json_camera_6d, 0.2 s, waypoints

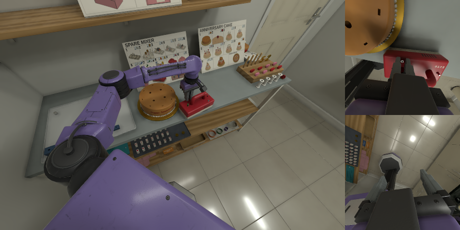R 424 132 212, 0 57 82, 86 42 -29, 94. L 91 -103 724, 0 57 82, 90 -36 25, 14. Base. Head 31 55. Camera 624, 0 -57 -82
{"right": {"position": [0.424, 0.132, 0.212], "rotation": [0.516, -0.703, 0.490, 0.857, 0.423, -0.295], "gripper": 0.094}, "left": {"position": [0.091, -0.103, 0.724], "rotation": [-0.441, -0.737, 0.513, 0.898, -0.361, 0.253], "gripper": 0.014}, "base": [0.000, 0.000, 0.000], "head": [0.542, 0.962]}

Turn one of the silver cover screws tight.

{"right": {"position": [0.423, 0.132, 0.212], "rotation": [0.516, -0.703, 0.490, 0.857, 0.423, -0.295], "gripper": 0.094}, "left": {"position": [0.092, -0.098, 0.728], "rotation": [-0.564, -0.679, 0.469, 0.826, -0.463, 0.323], "gripper": 0.014}, "base": [0.000, 0.000, 0.000], "head": [0.539, 0.962]}
